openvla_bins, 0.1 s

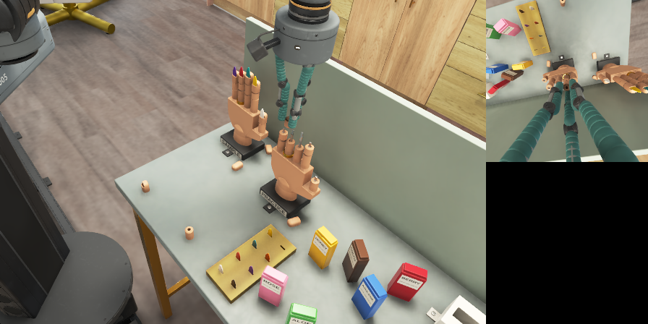R 92 -89 709, -5 70 71, -94 -27 21, 16. Base. Camera 682, 4 -70 -71

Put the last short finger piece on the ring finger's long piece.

129 129 130 128 128 128 21 128 128 128
